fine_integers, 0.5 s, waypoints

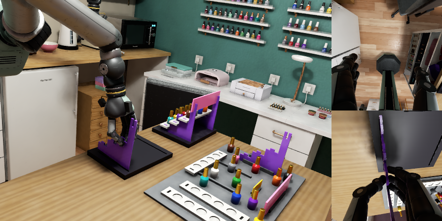R 179 -600 971, 9 -23 -97, 100 -1 9, 0, tips 0 -8 145, 23 8 146, 0 8 146, -23 8 146. L 586 78 1157, 0 0 -100, 0 -100 0, 126, tips 0 76 145, 23 -74 147, 0 -74 147, -23 -74 147. Base. Camera -432 -1175 1397, 77 54 -34, 61 -78 14
17931,-59950,97067,20732,20376,-1508,0,0,-824,14479,2303,812,14640,0,804,14623,-2303,796,14644,58574,7833,115740,-31392,1,48,12610,0,7574,14486,2303,-7404,14655,0,-7404,14655,-2303,-7404,14655,0,0,0

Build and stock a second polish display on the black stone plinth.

17589,-60074,96394,20633,20252,-1333,0,0,2083,12745,2303,-978,13746,0,-879,13744,-2303,-986,13755,58480,7908,115790,-31394,-2,40,12610,0,7574,14486,2303,-7404,14655,0,-7404,14655,-2303,-7404,14655,-11,11,2
